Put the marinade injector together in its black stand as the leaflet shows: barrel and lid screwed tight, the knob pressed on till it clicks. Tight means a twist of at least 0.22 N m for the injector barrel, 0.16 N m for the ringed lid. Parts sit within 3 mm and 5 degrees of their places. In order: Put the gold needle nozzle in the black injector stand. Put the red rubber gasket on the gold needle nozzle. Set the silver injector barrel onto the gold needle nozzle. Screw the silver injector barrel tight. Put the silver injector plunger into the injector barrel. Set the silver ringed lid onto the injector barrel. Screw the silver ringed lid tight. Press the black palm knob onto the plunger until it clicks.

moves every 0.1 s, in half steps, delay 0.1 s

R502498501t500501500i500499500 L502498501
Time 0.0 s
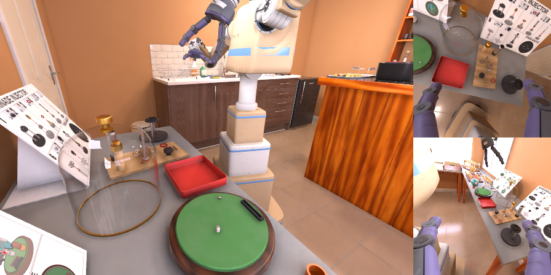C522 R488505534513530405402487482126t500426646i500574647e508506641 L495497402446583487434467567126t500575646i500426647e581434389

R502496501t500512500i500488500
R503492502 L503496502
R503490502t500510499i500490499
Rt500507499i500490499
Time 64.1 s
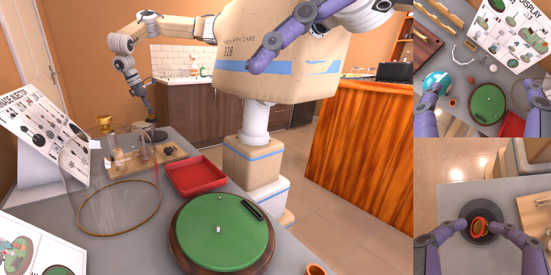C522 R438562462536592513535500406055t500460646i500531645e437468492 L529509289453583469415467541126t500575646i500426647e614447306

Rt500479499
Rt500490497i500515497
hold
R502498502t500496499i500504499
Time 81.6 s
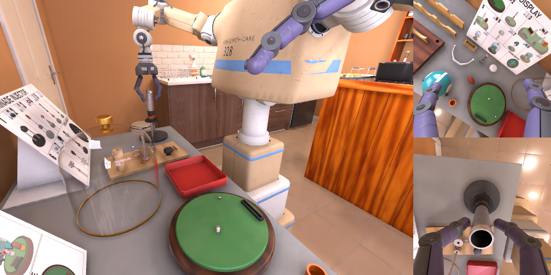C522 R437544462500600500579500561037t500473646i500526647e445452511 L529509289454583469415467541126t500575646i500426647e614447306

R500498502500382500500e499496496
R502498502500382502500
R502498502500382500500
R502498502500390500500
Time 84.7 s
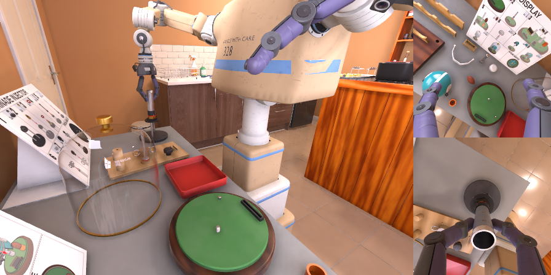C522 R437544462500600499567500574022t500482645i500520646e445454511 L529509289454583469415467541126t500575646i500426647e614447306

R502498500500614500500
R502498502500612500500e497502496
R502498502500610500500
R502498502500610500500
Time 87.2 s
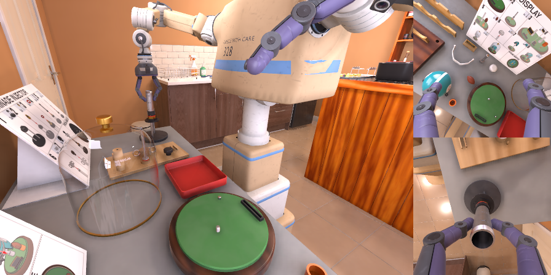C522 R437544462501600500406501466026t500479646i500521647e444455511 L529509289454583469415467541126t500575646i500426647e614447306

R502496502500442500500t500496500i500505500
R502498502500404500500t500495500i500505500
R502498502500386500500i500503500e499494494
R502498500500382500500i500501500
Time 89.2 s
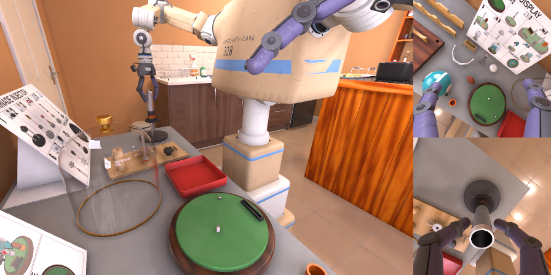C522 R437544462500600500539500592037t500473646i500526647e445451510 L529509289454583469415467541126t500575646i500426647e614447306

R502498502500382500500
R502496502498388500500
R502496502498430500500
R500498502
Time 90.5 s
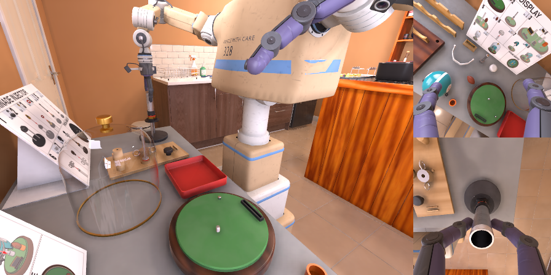C522 R437544462500600499456501590027t500478646i500521646e445452511 L529509289454583469415467541126t500575646i500426647e614447306

R502498502t500529485i500459475
hold
Rt500530485i500459475
R503496504500508500500
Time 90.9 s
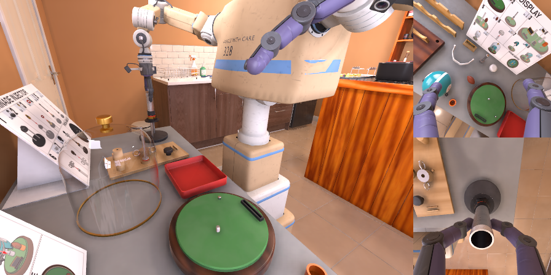C522 R437544462500600499456501590022t500480645i500519645e445452511 L529509289454583469415467541126t500575646i500426647e614447306

R503498504500544500500
R502498502500584500500
R502500502500606500500
R502500502500610500500
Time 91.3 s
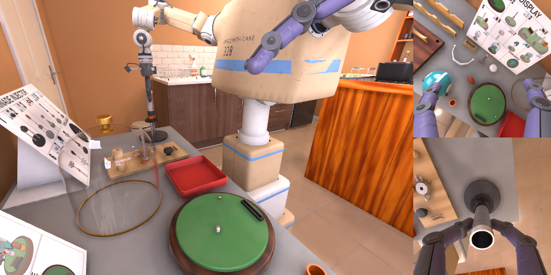C522 R437544462500600499485501599022t500481645i500519645e445452511 L529509289454583469415467541126t500575646i500426647e614447306

R502500502500612500500
R502500502500612500500e499500492
R502500502500614500500
R502500502500612500500
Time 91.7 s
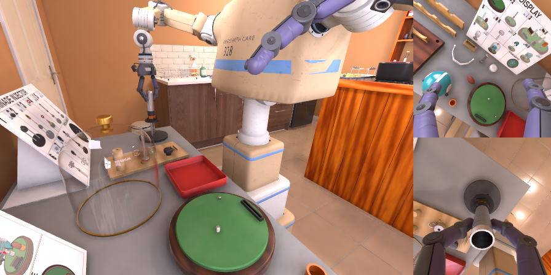C522 R437544462500600499561501579022t500481645i500519645e445454511 L529509289454583469415467541126t500575646i500426647e614447306

R502500502500612500500
R502500502500610500500
R502500502500610500500e497500494
R502500502500610498500
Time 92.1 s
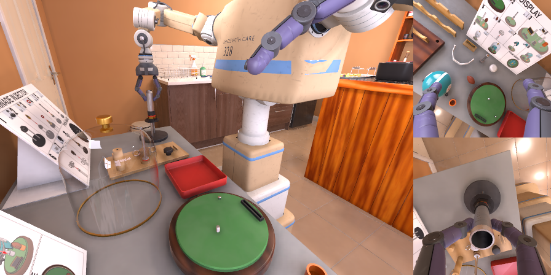C522 R437544462499600500600501510022t500481645i500519645e444455511 L529509289454583469415467541126t500575646i500426647e614447306

R502500502500610498500
R500500502500610500500
R500500502500612500500e499500496
R502500502500610500500
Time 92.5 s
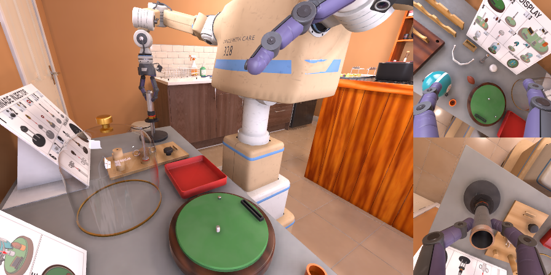C522 R437544462500600500576500435022t500481645i500519645e444456511 L529509289454583469415467541126t500575646i500426647e614446306

R502498502500608500500
R502500502500608500500
R500500502500614500500e498502498
R500500502500612500500
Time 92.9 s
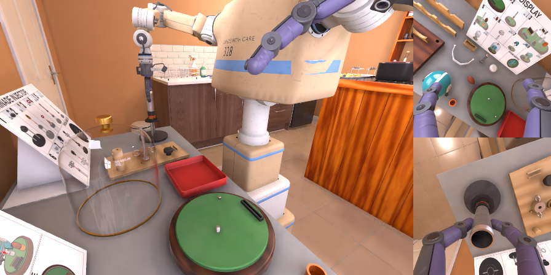C522 R437544462500600500506500400022t500481645i500519645e444456511 L529509289454583469415467541126t500575646i500426647e614447306

R502500502500612500500
R502498502500610500500
R502500502498610500500e500502502
R501500504498600500500
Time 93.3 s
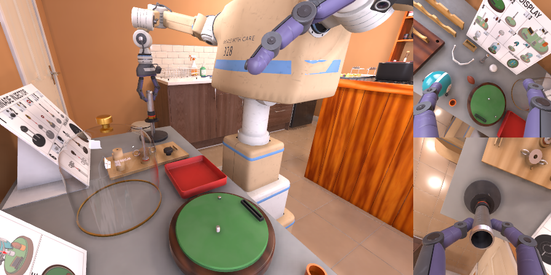C522 R437544462500600501431501427022t500481645i500519645e443457511 L529509289454583469415467541126t500575646i500426647e614447306

R503498504500566500500
R502500502500526500500t500529486i500458474
R502500502500504500500
hold
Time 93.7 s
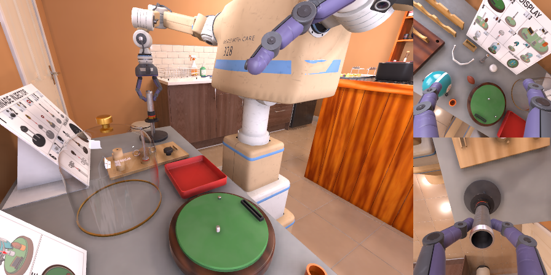C522 R437545462500600500405500468022t500481645i500519645e444457512 L529509289454583469415467541126t500575646i500426647e614447306

Rt500522490i500466482
R502498502t500508498i500487496
R502496502t500499500i500501500
R502496502500492500500t500497500i500503500
R500498502500478500500t500496500i500503500
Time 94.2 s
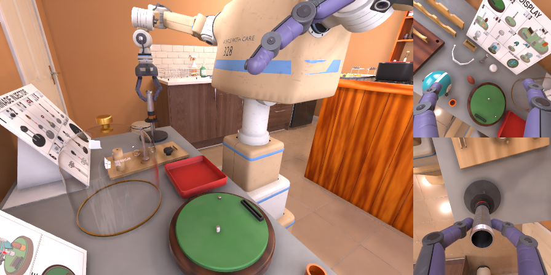C522 R437544462500600500405500467026t500479645i500521646e444457512 L529509289454583469415467541126t500575646i500426647e614447306

R500498502500440500500
R502498502500404500500t500499500
R502498502500384500500t500499500i500503500e501490494
R502498502500384500500t500498500
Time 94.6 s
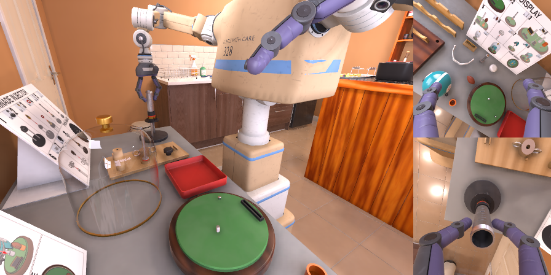C522 R437544462500600500434500425031t500476645i500523646e444458512 L529509289454583469415467541126t500575646i500426647e614447306

R502496500500382500500
R502498502500380500500t500498501
R502498502500382500500i500501501e499494496
R502498502500384500500
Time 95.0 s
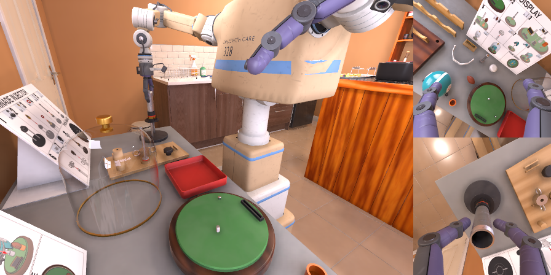C522 R437544462500600500514500401036t500473646i500526646e444456511 L529509289454583469415467541126t500575646i500426647e614447306

R502498502500382500500
R502498502500380500500e502494498
R502498502500382500500
R502496502500382500500
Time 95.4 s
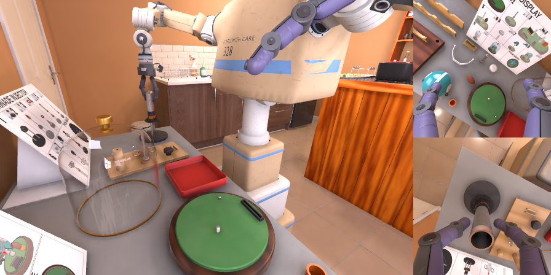C522 R437544462500600500585500447037t500473646i500526647e444455511 L529509289454583469415467541126t500575646i500426647e614447306

R500496502500382500500
R500498502500380500500e500494500
R500498502498382500500
R502498502498382502500
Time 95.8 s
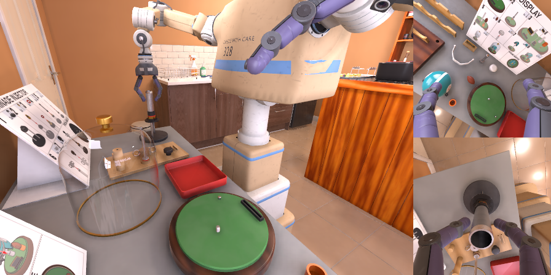C522 R437544462500600500595500530037t500473646i500526647e444455511 L529509289454583469415467541126t500575646i500426647e614447306

R502498502500382502500e501490496
R501498504500384500500
R500496502500382500500
R500498502500382500500
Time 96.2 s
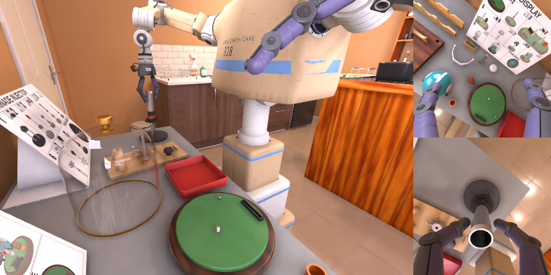C522 R437544462500600500539500592037t500473646i500526647e445453511 L529509289454583469415467541126t500575646i500426647e614447306

R500498502500382500500e499494496
R500498502500390500500
R502498502498428500500
R502498502498472500500
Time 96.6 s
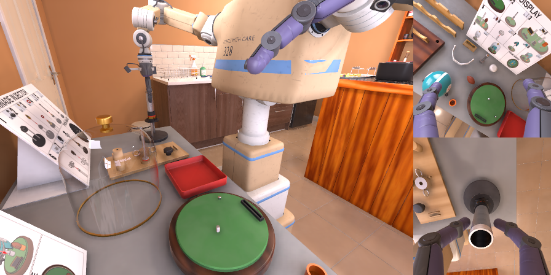C522 R437544462500600500460500592037t500473646i500526647e445452511 L529509289454583469415467541126t500575646i500426647e614447306

hold
hold
Rt500505500i500494500
hold
Rt500505500i500494500
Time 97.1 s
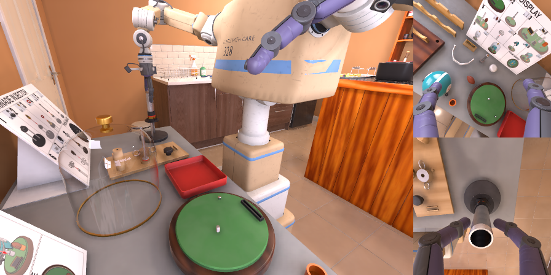C522 R437544462500600499456501590035t500474646i500525647e445453511 L529509289454583469415467541126t500575646i500426647e614447306

Rt500505500i500494500
Rt500501500i500494500
Rt500513495i500481492
Rt500526488i500464480
Rt500535480i500454467
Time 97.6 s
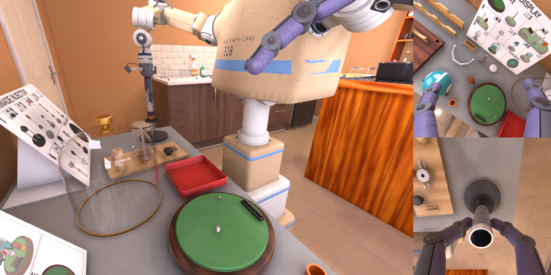C522 R437544462500600499456501590025t500478646i500519647e445453511 L529509289454583469415467541126t500575646i500426647e614447306

Rt500534481i500455469
Rt500534481i500454469
R502496500500510500500t500533482
R502498500500546500500t500531484i500456472
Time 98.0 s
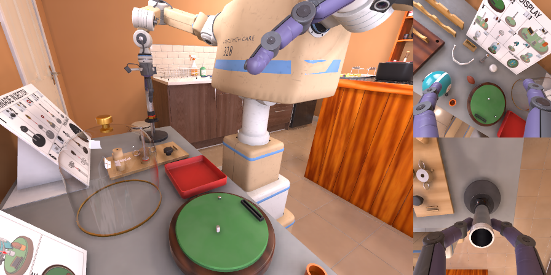C522 R437544462500600499456501590021t500480645i500518646e445453511 L529509289454583469415467541126t500575646i500426647e614447306

R502498500500584500500t500526488i500463479e499498494
R502498502500602500500t500520492i500471486
R502500502500610500500t500518493i500474488
R502500502500608500500t500522491i500469485
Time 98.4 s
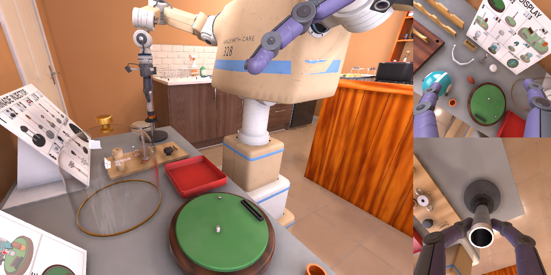C522 R437544462500600499505501600022t500480645i500518646e445453511 L529509289454583469415467541126t500575646i500426647e614447306

R502500502500608500500t500525489i500465481
R502500502500608500500t500528487i500461477e498502498
R502500502500610500500t500531484i500457473
R500500502500610500500t500534482i500454469
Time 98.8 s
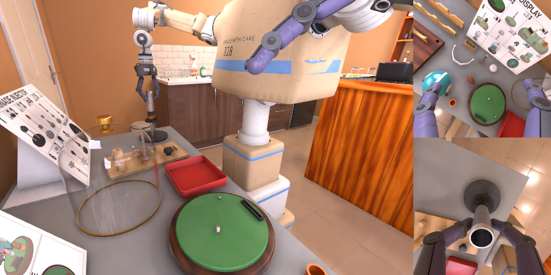C522 R437545462500600499574501567022t500480645i500518646e444454511 L529509289454583469415467541126t500575646i500426647e614447306

R500500502500608500500e498504498
R503500504500608500500t500533482
R503500504500610500500
R502500502500608500500e497500496
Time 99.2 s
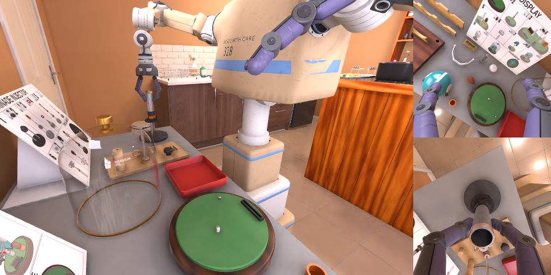C522 R437545462499600500600501493021t500481645i500518646e444455511 L529509289454583469415467541126t500575646i500426647e614447306

R502500502500610500500
R502500502500608500500
R500500502500606498500
R500500502500606498500e498504498
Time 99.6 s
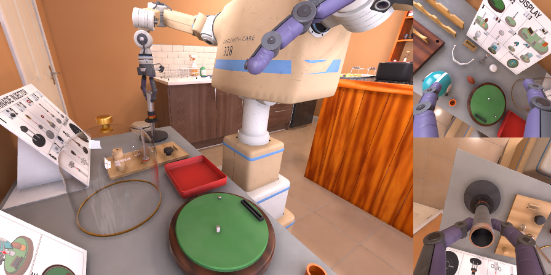C522 R437545462499600500564501424021t500481645i500518646e444456511 L529509289454583469415467541126t500575646i500426647e614447306

R502500502500608500500
R502500502500610500500
R503500504500604500500e500502500
R502500502500576500500
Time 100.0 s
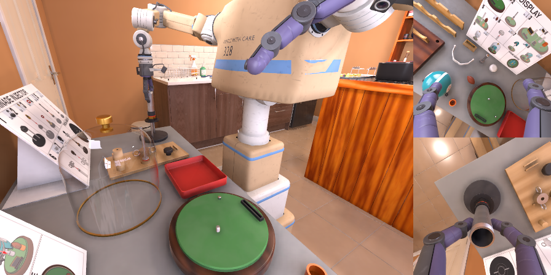C522 R437545462500600501492501400021t500481645i500518646e443457511 L529509289454583469415467541126t500575646i500426647e614447306

R502498502500546500500
R502498502500532500500
R502500502500530500500
R502498502500528500500
